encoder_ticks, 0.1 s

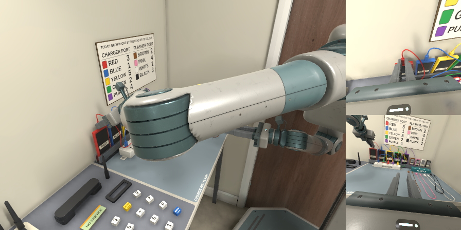R joints -4 5 -78 123 -73 -67 -123, 370 133 113, 96 28 -9, 28 -96 1, 26. L joints 82 74 -100 108 -159 52 85, 700 560 178, 79 29 -54, 34 -94 0, 11. Torso joints 727. Base. Camera 7 814 569, 64 -61 -46, -69 -72 -1
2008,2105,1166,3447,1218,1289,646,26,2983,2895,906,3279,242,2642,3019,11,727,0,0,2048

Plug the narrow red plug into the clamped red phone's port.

2009,2103,1167,3446,1221,1289,644,26,2982,2888,902,3265,266,2634,3006,0,727,0,0,2048
